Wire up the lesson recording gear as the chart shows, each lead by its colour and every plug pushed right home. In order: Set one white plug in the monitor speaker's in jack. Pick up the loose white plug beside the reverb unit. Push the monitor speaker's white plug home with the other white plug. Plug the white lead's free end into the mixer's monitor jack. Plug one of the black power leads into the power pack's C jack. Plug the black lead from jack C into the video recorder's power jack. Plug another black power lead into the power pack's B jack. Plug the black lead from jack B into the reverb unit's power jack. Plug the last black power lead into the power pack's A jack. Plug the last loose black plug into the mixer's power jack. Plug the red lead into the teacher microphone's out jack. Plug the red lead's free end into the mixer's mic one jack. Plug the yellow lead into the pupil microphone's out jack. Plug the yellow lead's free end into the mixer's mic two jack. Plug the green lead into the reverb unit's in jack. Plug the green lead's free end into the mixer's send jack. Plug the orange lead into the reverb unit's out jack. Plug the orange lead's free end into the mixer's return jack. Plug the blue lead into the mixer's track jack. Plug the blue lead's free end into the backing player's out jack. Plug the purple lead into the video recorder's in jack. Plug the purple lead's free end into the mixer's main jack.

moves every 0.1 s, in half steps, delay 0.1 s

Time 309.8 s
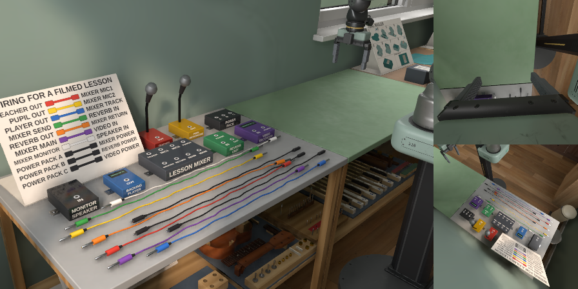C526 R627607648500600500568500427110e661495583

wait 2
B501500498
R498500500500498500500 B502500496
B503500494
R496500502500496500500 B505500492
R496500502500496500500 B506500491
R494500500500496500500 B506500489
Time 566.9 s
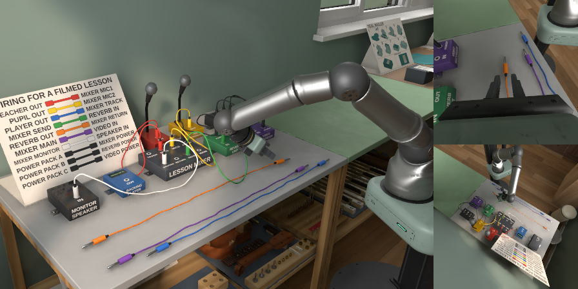C526 R548662567565565540552500415024e585581515

R531510520
R537514524
R533520522
R523524515
R514526509
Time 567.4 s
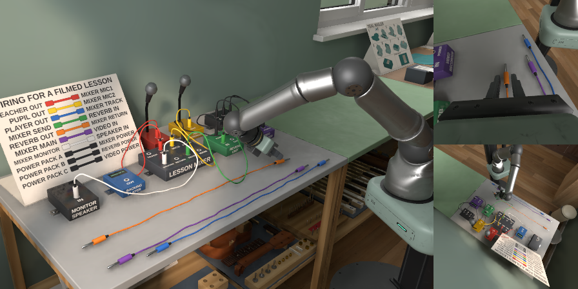C526 R557666572565565540552500415024e587579516

R508524504
R504518502
R502512502
R500506500
hold
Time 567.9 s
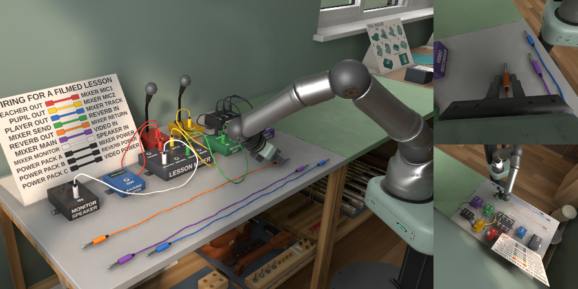C526 R558671573565565540552500415024e586580516

R500502498500500500476
hold
hold
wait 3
R502492502
R506482504
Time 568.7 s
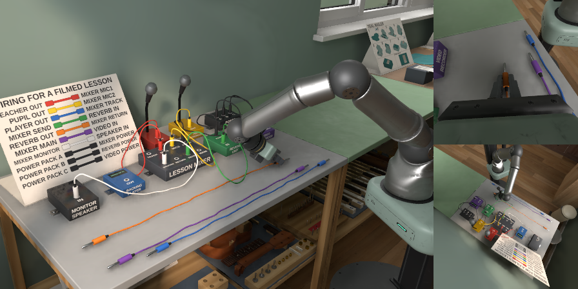C526 R558670573565564540552500415013e586580516

R515470513500502504500
R525462519499506510500e532462506
R536460530499508516500
R546464534499510522500
R550466539499512526500
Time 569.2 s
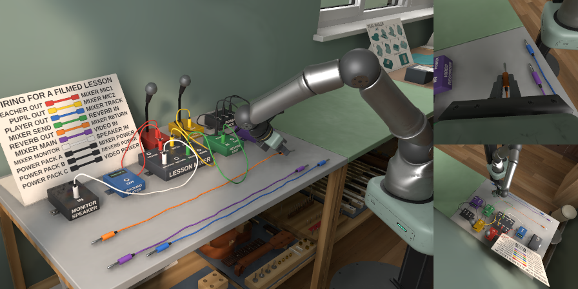C526 R565662579560571537548504413013e596568519

R546470536499512524500
R535478528499508518500
R523486517499504512500
R512492509
hold
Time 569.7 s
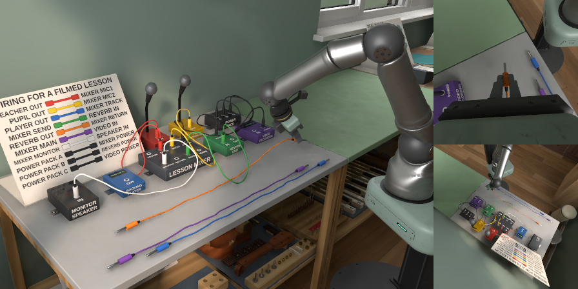C526 R575655586549581531540511409013e608558525

hold
hold
R500488498500502502500
R498474498500502504500
R498454500497504510500
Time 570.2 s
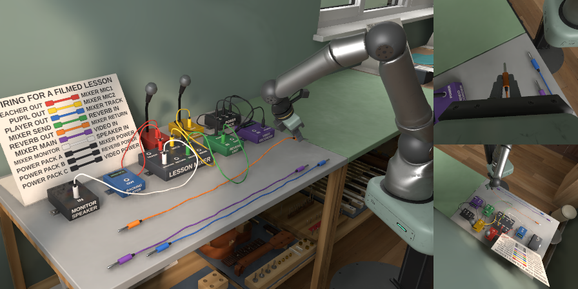C526 R575653586549581531539511409013e610556526

R494440500497506518500
R488430501497510526500
R478430503494510530500
R468432508494512534500
R455438510494512534500
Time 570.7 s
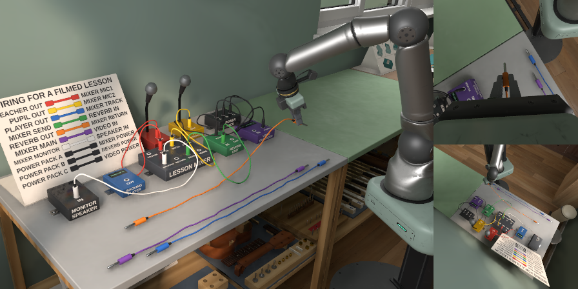C526 R571636587532592525530515406013e628547535

R445446513494512534500
R435456517494512534500e504496506
R429466520494512536500e490502501
R423474522494510536500
R419482524496510534500
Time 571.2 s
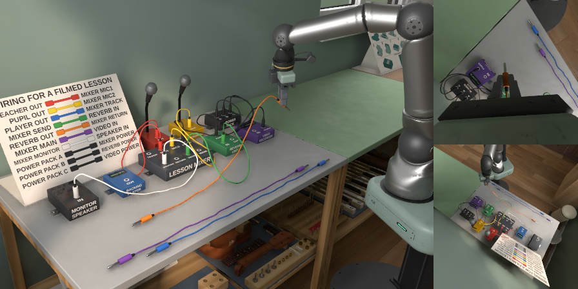C526 R554623591503599517513516402013e628547537

R417488524496512534500
R417496522494512536500
R419502524494512536500
R423514522494512536500
R429528520494510536500
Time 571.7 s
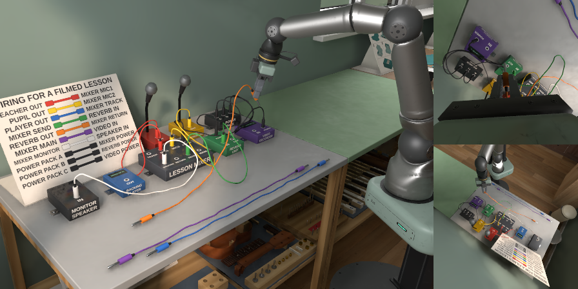C526 R531622597473595513497513401013e619550539

R443546515496510536500
R457560510494512536500
R474568505494512536500
R486574503494510532500
R496574500497508526500
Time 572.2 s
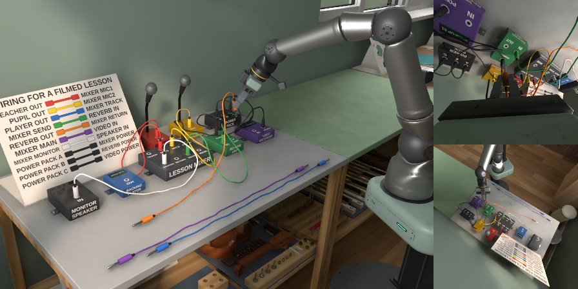C526 R518636600445582512484504401013e617551545

R500570500499506518500
R502554498500504508500e489506521
R504536498e487506509
R502518498e492504504
hold
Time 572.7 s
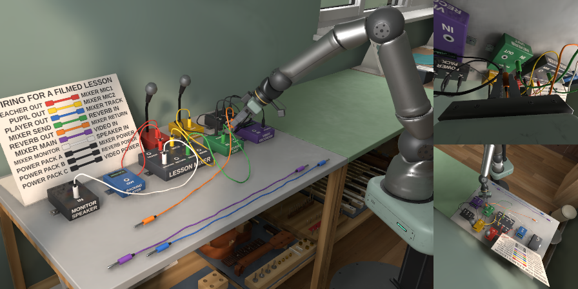C526 R518650600436576514479500402013e615552550

hold
hold
hold
hold
hold
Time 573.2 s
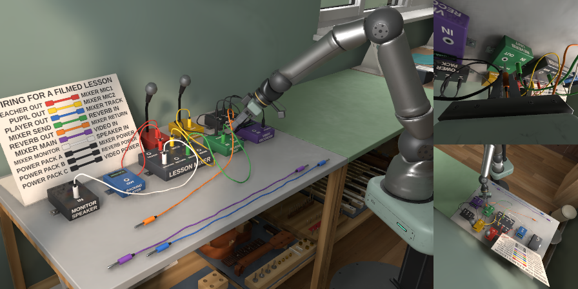C526 R518650600437576514479500402013e615552550

R500502500
R500506500
R498510500
R498510500
R500510498
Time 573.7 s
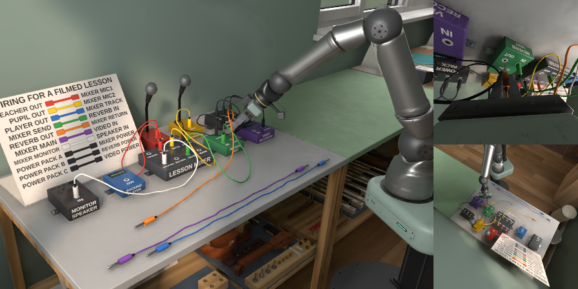C526 R518652601437576514479500402013e614553551

R500512498
R500512500
R500512502
R498512500
R500510500
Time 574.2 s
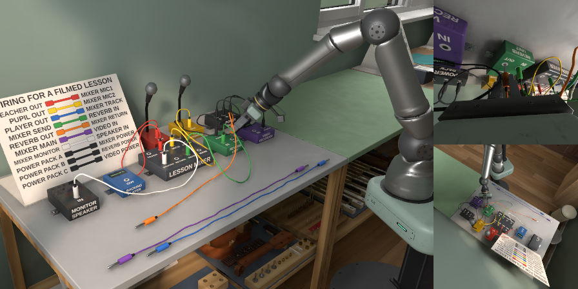C526 R518655600437576514479500402013e612553552

R500510500
R500514500
R500516500
R500516500
R500514500
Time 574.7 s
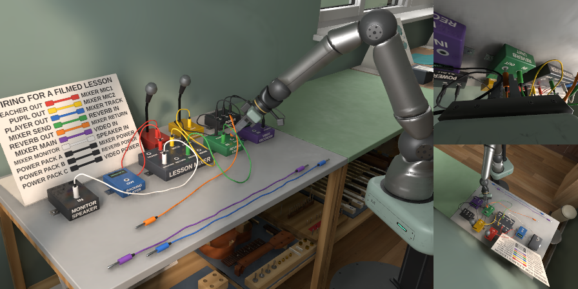C526 R518658600436576514479500402013e611554553

R500518500
R500520500
R498524500
R498524500
R498522500
